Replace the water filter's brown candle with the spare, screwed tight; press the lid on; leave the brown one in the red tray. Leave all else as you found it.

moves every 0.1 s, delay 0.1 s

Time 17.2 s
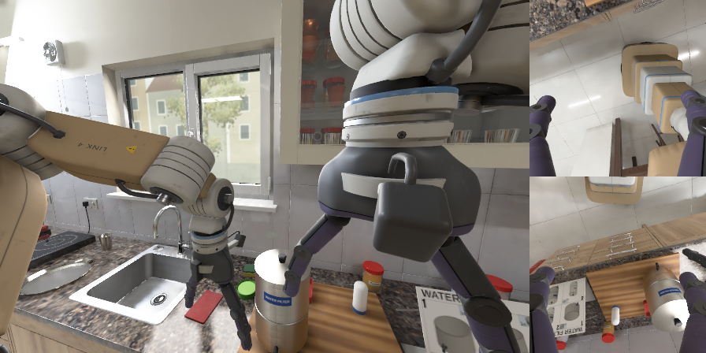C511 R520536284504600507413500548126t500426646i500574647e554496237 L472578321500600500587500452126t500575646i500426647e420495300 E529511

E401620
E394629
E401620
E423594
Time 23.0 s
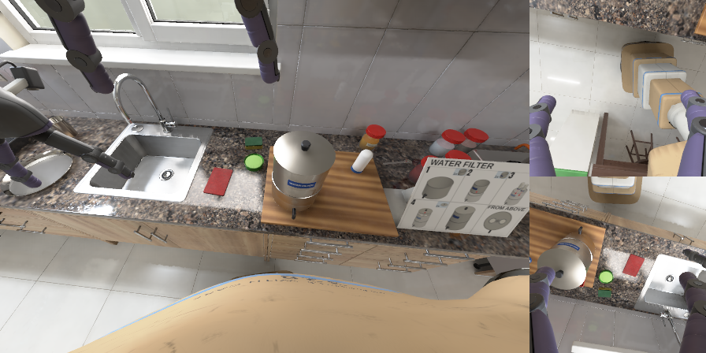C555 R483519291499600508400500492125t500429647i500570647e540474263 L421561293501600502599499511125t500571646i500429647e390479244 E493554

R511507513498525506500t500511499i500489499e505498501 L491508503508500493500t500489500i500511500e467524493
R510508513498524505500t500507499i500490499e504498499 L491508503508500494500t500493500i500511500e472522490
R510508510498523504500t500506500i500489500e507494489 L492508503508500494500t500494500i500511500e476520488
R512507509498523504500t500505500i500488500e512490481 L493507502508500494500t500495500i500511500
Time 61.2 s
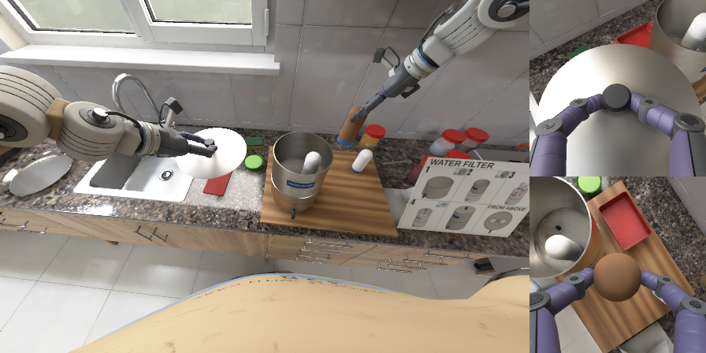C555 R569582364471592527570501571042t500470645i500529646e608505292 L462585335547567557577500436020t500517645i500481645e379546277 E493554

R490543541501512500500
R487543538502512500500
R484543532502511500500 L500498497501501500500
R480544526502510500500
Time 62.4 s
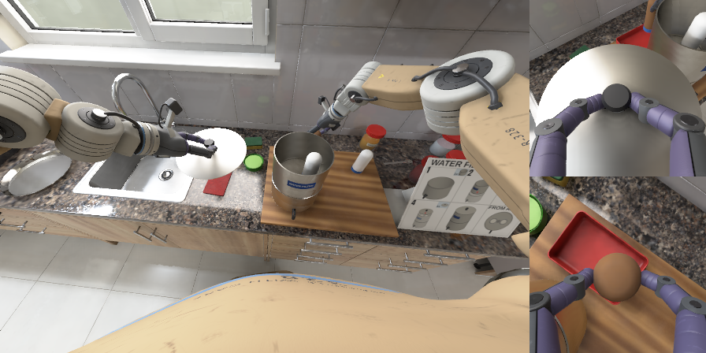C555 R553625390482592536590500545042t500470645i500529646e577538312 L462585335547567557577500436020t500517645i500481645e379546276 E493554

R500499497
R500505497
R500512498
R500520498
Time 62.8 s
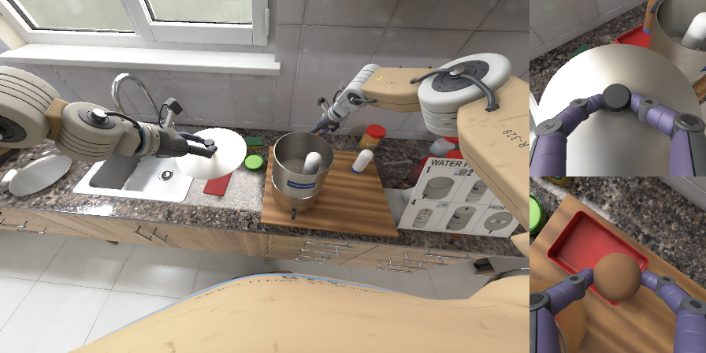C555 R553627390482592536590500545042t500470645i500529646e576541312 L462585335547567557577500436020t500517645i500481645e379546276 E493554

R500525497
R500522496
R500516496
R501508497
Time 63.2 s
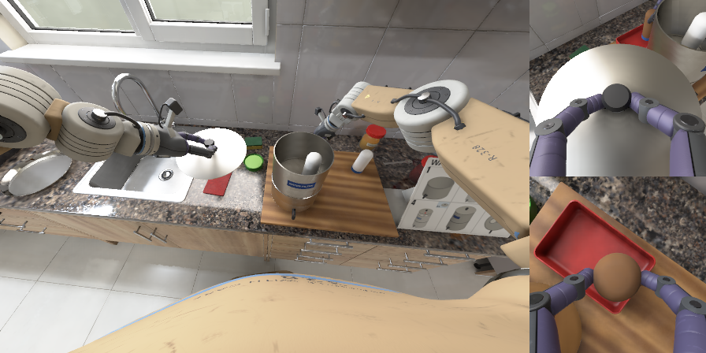C555 R553637390482592536589500545042t500470645i500529646e572550311 L462585335547567557577500436020t500517645i500481645e379546276 E493554

R501504497t500525492i500464486
R500501497t500509498i500487497
R500499496t500499500i500501500
Rt500497500i500503500
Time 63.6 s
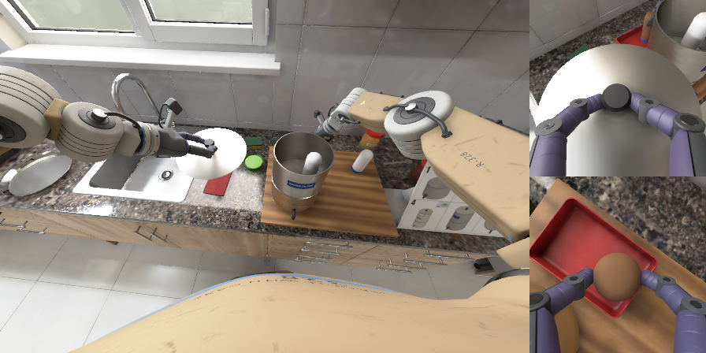C555 R553639391482592536589500545045t500469645i500530646e570552311 L462585335547567557577500436020t500517645i500481645e380546276 E493554

Rt500495500i500504500
Rt500493500i500507500
Ri500507500
Rt500497500i500504500
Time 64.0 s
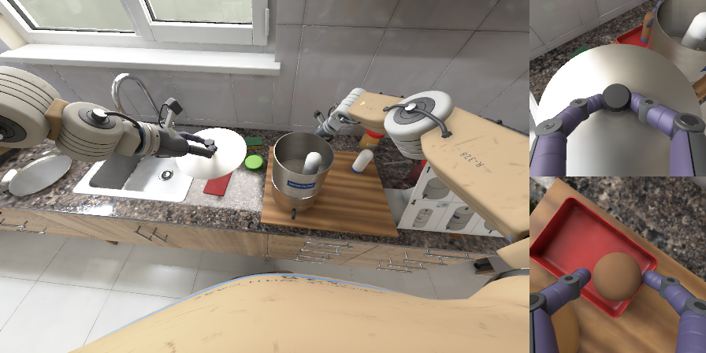C555 R553639390482592536589500545058t500462645i500536646e570552311 L462585335547567557577500436020t500517645i500481645e379546276 E493554

hold
hold
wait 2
R501487496t500494500i500506500
R502476496
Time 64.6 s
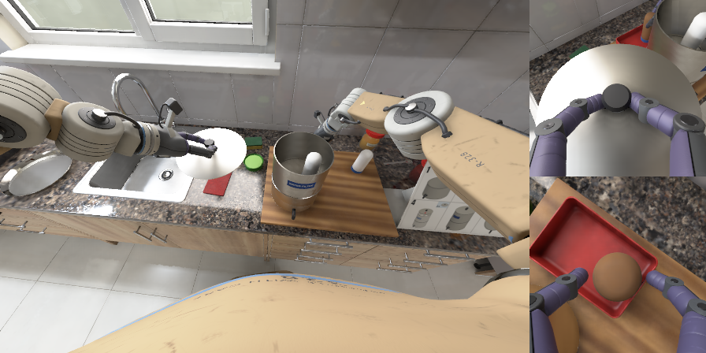C555 R553637390482591536590500545062t500460645i500539646e572550311 L462585335547567557577500436020t500517645i500481645e379546276 E493554

R505468495500502500500
R512466493498504500500
R529477490496510500500
R545491486494517500500
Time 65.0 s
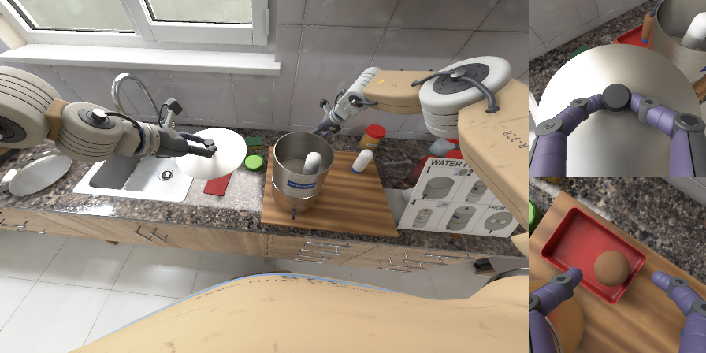C555 R559626389485592535593501538071t500455645i500543646e581538312 L462585335548567557577500436020t500517645i500481645e380546276 E493554

R554497484494521500500
R556498484494521500500
R555498484495521499500
R553498484495521499500
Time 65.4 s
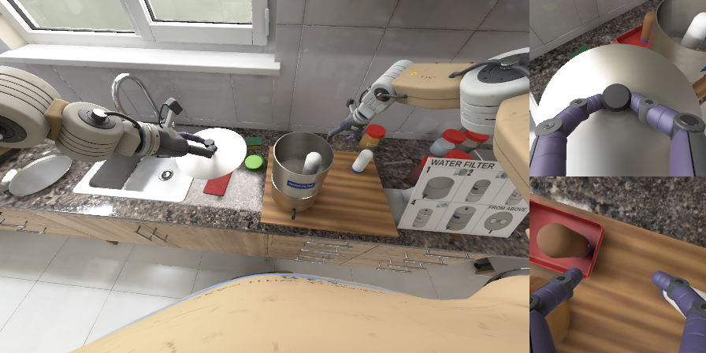C555 R582625383495595531600503507072t500455645i500543646e592536309 L462585335547567557577500436020t500517645i500481645e379546276 E493554

R553499484496521498500e513508497
R553499484496521498500
R543499486497517498500
R532498490499513498500
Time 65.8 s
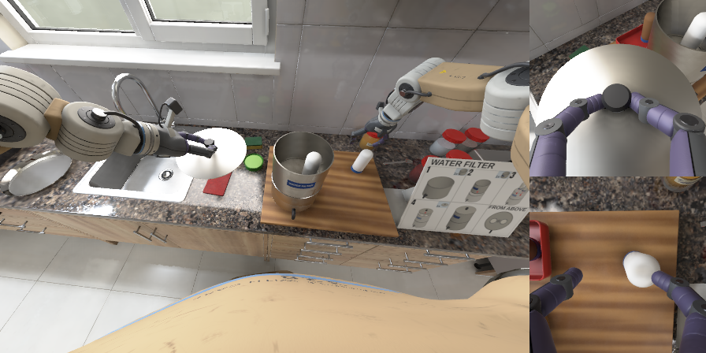C555 R604625377505596526598501478072t500455645i500543646e598537306 L462585335547567557577500436020t500517645i500481645e379546276 E493554

R517498493499507499500
R504498496
hold
hold
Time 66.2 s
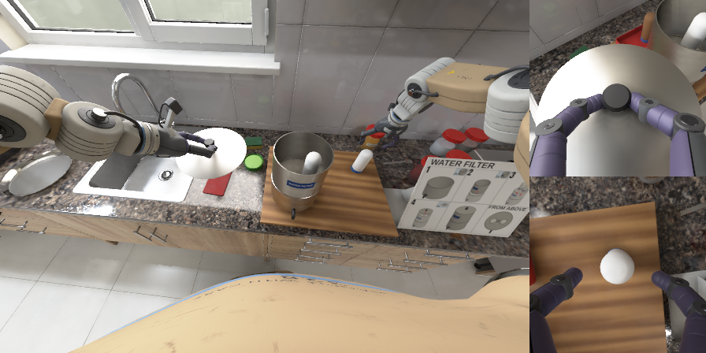C555 R609626376507597525596500472072t500455645i500543646e599538306 L462585335547567557577500436020t500517645i500481645e379546276 E493554

R499498497
hold
R499498496
R498498496
hold
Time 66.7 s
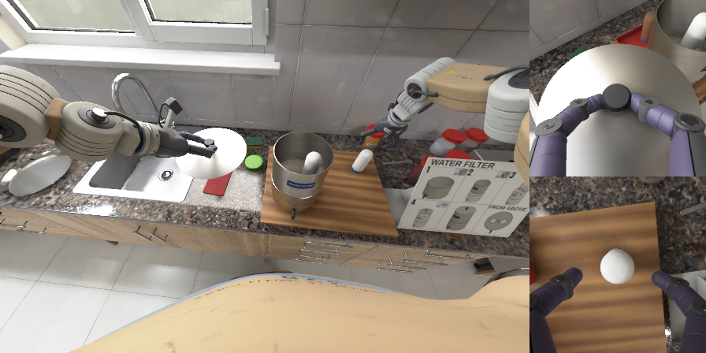C555 R609626376507597525596500472072t500455645i500543646e599537306 L462585335547567557577500436020t500517645i500481645e379546276 E493554

hold
hold
R499502497t500506501i500495501
R500508497
R500513498501501500500i500495500
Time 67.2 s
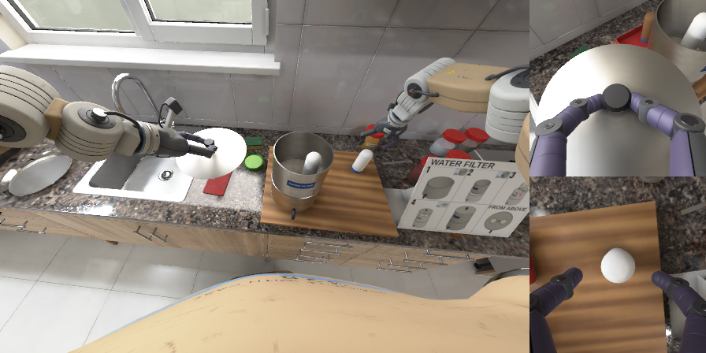C555 R608627376507597525596500472067t500458646i500542647e599539306 L462585335547567557577500436020t500517645i500481645e379546276 E493554

R500517498t500503499i500494499
R499519497t500512498i500482497
R499518497t500505499i500493499
R499514498t500498501i500503501
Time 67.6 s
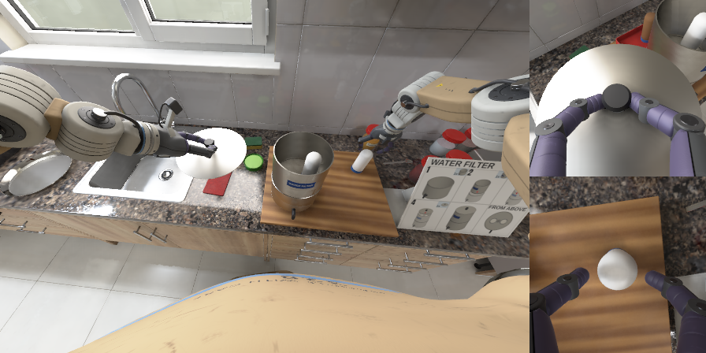C555 R609634376507597525596500471053t500464645i500534646e597543307 L462585335547567557577500436020t500517645i500481645e379546276 E493554

R500510498t500494501
Ri500508501
R499500497i500503500
hold
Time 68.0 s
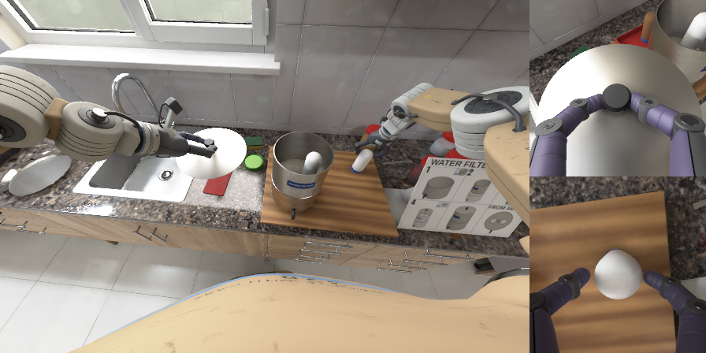C555 R609639376507597525596500471057t500463646i500537647e595548307 L462585335547567557577500436020t500517645i500481645e379546276 E493554

Rt500506500i500494500
Rt500503500i500496500
Rt500514497i500480496
Rt500505500i500495500
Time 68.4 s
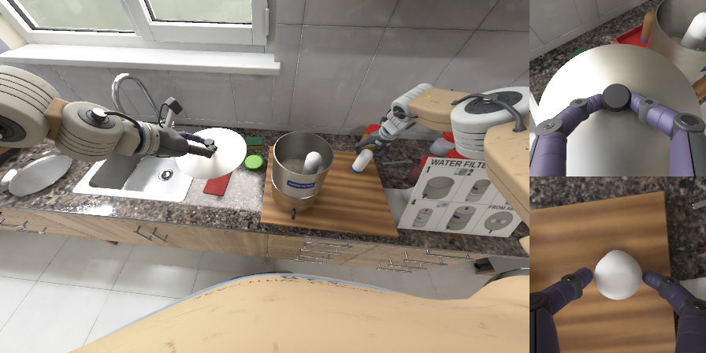C555 R609639376507596525596500471047t500468646i500531646e595548307 L462585335547567557577500436020t500517645i500481645e379546276 E493554

Rt500502500i500497500
Rt500514497i500479495
Rt500526491i500462484
Rt500532487i500454477
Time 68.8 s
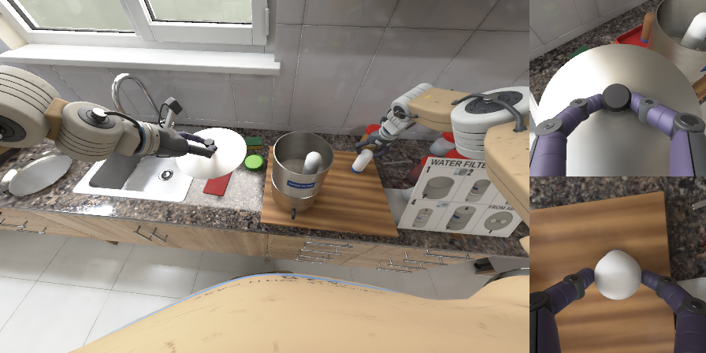C555 R609639376507596525596500471044t500469646i500530647e595548307 L462585335547567557577500436020t500517645i500481645e379546276 E493554

Ri500456478
Rt500533487i500454478
Ri500454477
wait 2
R499489497
R499479496
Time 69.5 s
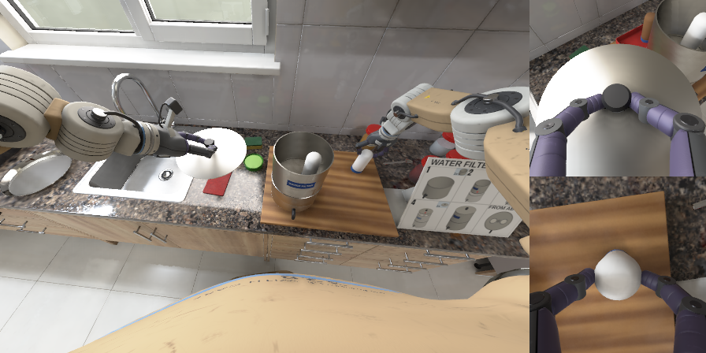C555 R609639376507597525596500471043t500470645i500529646e595547307 L462585335547567557577500436020t500517645i500481645e379546276 E493554

R497470495
R493463492
R483461487 Lt500473487i500542473
R474463481
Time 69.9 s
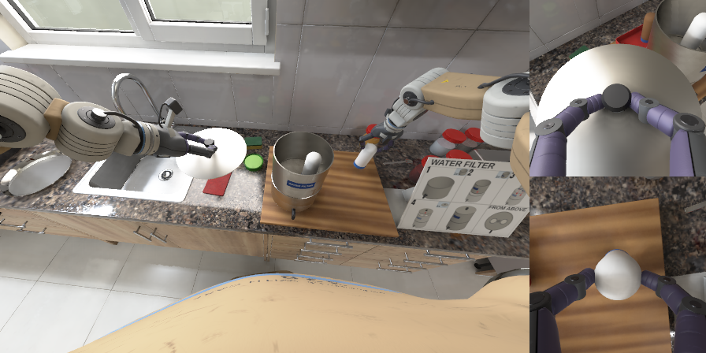C555 R607626375507596526596500471043t500470645i500529646e603535304 L462585335547567557577500436020t500517645i500481645e379546276 E493554

R467463478499500500500
R463462477499499500500
R463460479498495500500
R465458481497490500500
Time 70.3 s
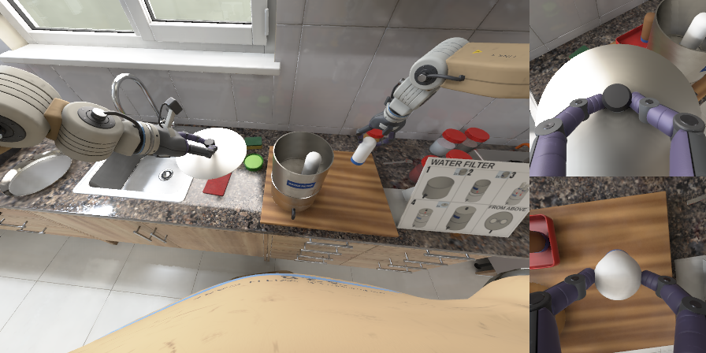C555 R593611367507596526596500473042t500470645i500529646e607524300 L462585335547567557577500436020t500518645i500482645e379546276 E493554

R465453484497484500500
R467450487496478500500
R468447489496474500500e482468499
R467446490496471500500e477463497
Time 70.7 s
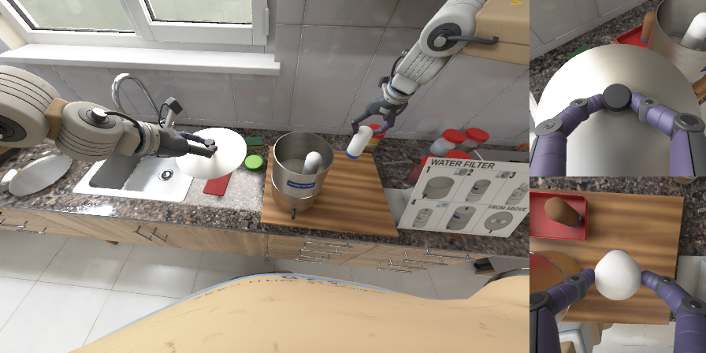C555 R579592361501597524600499499042t500470645i500529646e604512298 L462585335547567557577500436020t500518645i500482645e379546276 E493554

R464450490497470500500e475464495
R461458489498471501500e474469496
R454472487499472501500
R448485485500473501500
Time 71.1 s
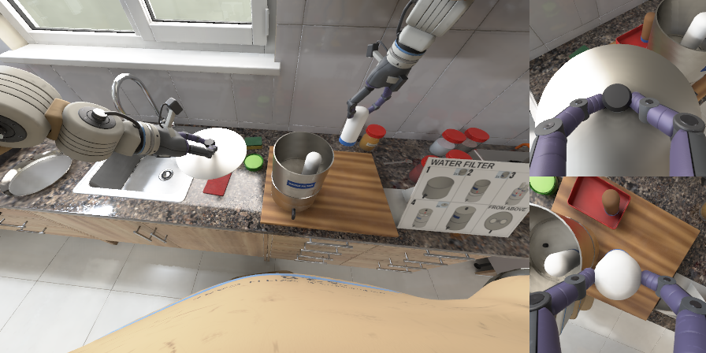C555 R563573357492598519591500540042t500470645i500529646e595499296 L462585335547567557577500436020t500518645i500482645e379546276 E493554

R445494484500475501500
R444497484501475502500
R444498484501475503500
R445498484502476503500
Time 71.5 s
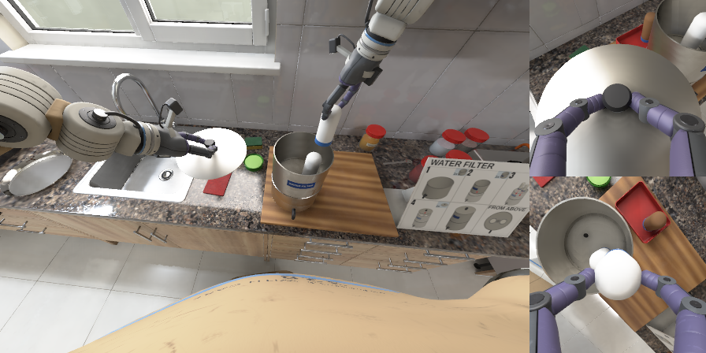C555 R539571351484597516570500572042t500470645i500529646e586497298 L462585335547567557577500436020t500518645i500482645e379546276 E493554

R455498486502481502500
R467498489501486502500
R483498494501492502500
hold
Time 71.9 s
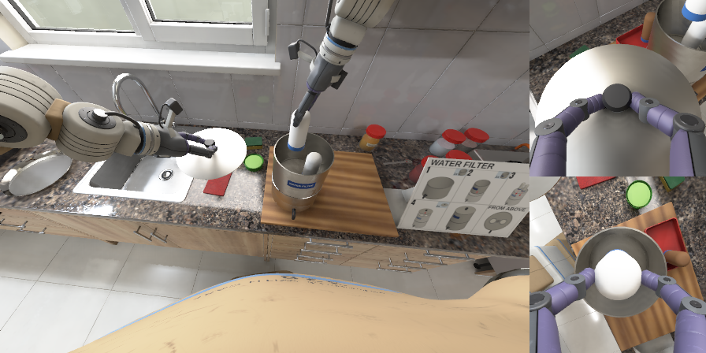C555 R522571347478597513549500587042t500470645i500529646e579497300 L462585335547567557577500436020t500518645i500482645e380546276 E493554

hold
R502499498
R501501498
R501511499
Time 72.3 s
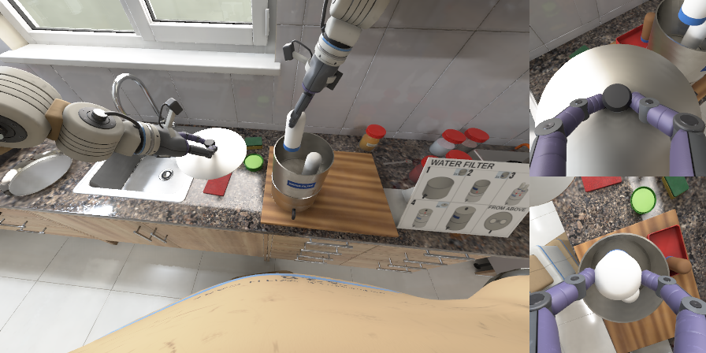C555 R521571347477596513548500588042t500470645i500529646e579497300 L462585335547567557577500436020t500518645i500482645e379546276 E493554

R501525499
R501540499
R502549499500500500500
R502552498
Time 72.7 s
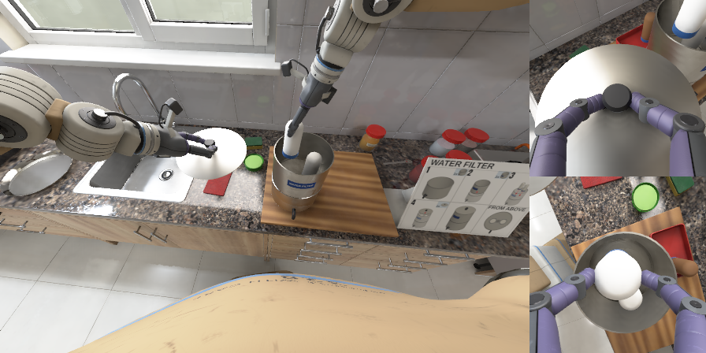C555 R521585347477597513548500588042t500470645i500529646e580506305 L462585335547567557577500436020t500518645i500482645e380546276 E493554

R501548498
R501536498
R501524498
R501513498
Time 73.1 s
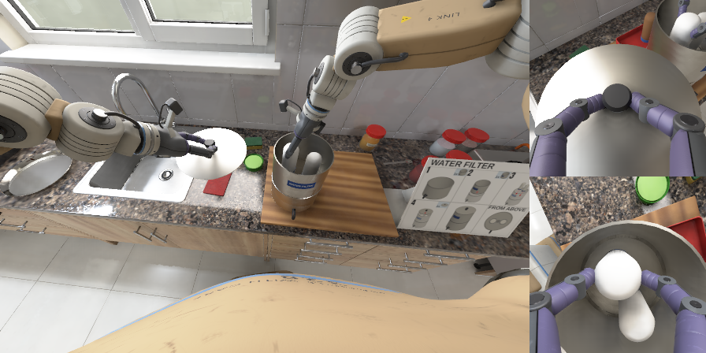C555 R521604347477597513548500588042t500470645i500529646e580516308 L462585335547567557577500436020t500518645i500482645e379546276 E493554

R501507498
R501504499500504500500
R501502499500508500500
R501501498500511500500
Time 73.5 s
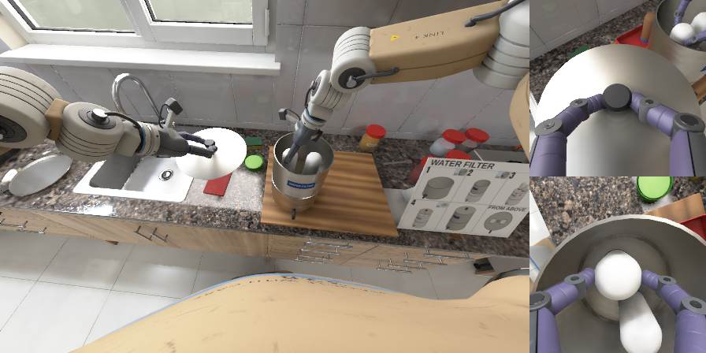C555 R521607347478597513551500586042t500470645i500529646e580517309 L462585335547567557577500436020t500518645i500482645e380546276 E493554

R501501498500512500500
R501501499500508500500
hold
hold
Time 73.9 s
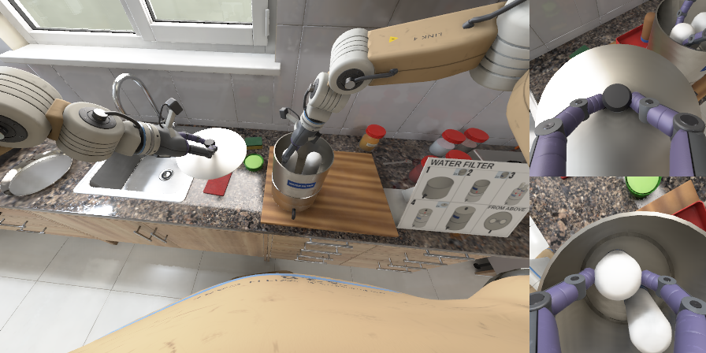C555 R521607347479596516562500579042t500470645i500529646e580518310 L462585335547567557577500436020t500518645i500482645e380546277 E493554

R501498499
hold
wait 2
R501498498
hold
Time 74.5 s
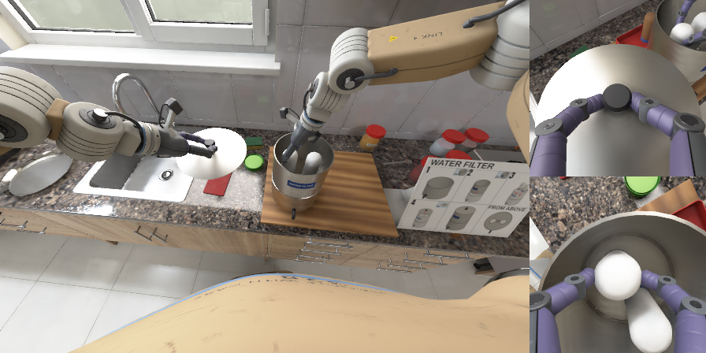C555 R521607347479596516562500579042t500470645i500529646e579518309 L462585335547567557577500436020t500518645i500482645e380546276 E493554

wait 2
Rt500531488i500456479
R501500499500501500500t500515496i500477493
Rt500499500i500500501
R501500499500499500500t500498500i500502500
R501500499500497499500t500496500i500504500
